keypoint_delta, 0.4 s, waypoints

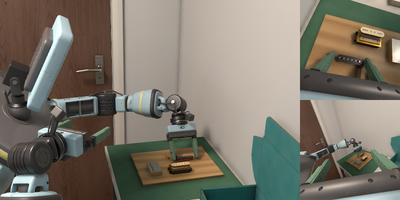R -161 420 920, 43 7 90, 90 -3 -43, 110. L 141 723 1334, 15 80 -58, -97 0 -24, 80. Camera 1552, 0 35 94, 100 -1 0

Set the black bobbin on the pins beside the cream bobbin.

R500500500 L500500500519500504481500495
